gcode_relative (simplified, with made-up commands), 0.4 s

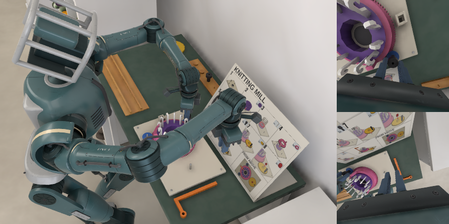R 537 -170 221, 0 0 -100, 25 -97 0, 14. L 448 102 71, 0 0 -100, 20 98 0, 29. Base. Camera 334 -840 1143, 3 67 -74, 100 -4 0

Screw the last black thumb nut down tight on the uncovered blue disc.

T2 G91 G1 X0.0 Y0.4 Z3.1 A0.0 B0.0 C0.0 S43.7
